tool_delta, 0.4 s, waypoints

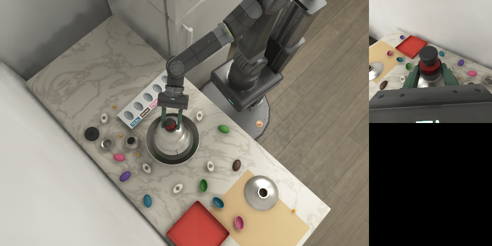R -53 973 292, -11 55 -83, -99 -1 13, 47. Camera 1266, 0 96 30, 100 0 0

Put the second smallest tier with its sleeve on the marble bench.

R587494444500500500492
